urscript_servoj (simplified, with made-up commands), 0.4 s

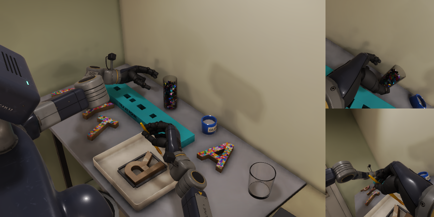R joints 49 64 -98 99 7 20 118, 456 55 195, -21 96 -17, 84 27 46, 4, tips 16 35 125, 21 55 126, 4 53 125, -13 52 122, -28 50 109. L joints 8 86 114 48 -25 -68 -29, 734 360 118, 49 -79 -38, -85 -52 0, 84, tips 15 2 124, 24 -96 126, 6 -96 125, -10 -40 66, -21 -39 59. Torso joints 461. Base. Camera -89 -632 926, 53 60 -59, 73 -68 -2
right: servoj([0.8514, 1.1085, -1.7078, 1.7358, 0.1156, 0.3510, 2.0631])
right: rq_move(245)
right: set_thumb([0.016, 0.035, 0.125])
right: set_index([0.021, 0.055, 0.126])
right: set_middle([0.004, 0.053, 0.125])
right: set_ring([-0.013, 0.052, 0.122])
right: set_little([-0.028, 0.050, 0.109])
left: servoj([0.1332, 1.5063, 1.9867, 0.8293, -0.4392, -1.1937, -0.5037])
left: rq_move(32)
left: set_thumb([0.015, 0.002, 0.124])
left: set_index([0.024, -0.096, 0.126])
left: set_middle([0.006, -0.096, 0.125])
left: set_ring([-0.010, -0.040, 0.066])
left: set_little([-0.021, -0.039, 0.059])
set_torso([0.461])
set_base([0.000, 0.000, 0.0000])

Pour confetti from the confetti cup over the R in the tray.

right: servoj([0.8557, 1.1131, -1.7139, 1.7368, 0.1105, 0.3662, 2.0675])
right: rq_move(255)
right: set_thumb([0.016, 0.053, 0.119])
right: set_index([0.020, 0.045, 0.123])
right: set_middle([0.004, 0.049, 0.123])
right: set_ring([-0.012, 0.050, 0.121])
left: rq_move(33)
left: set_thumb([0.015, 0.003, 0.124])
set_base([0.000, 0.000, 0.0001])
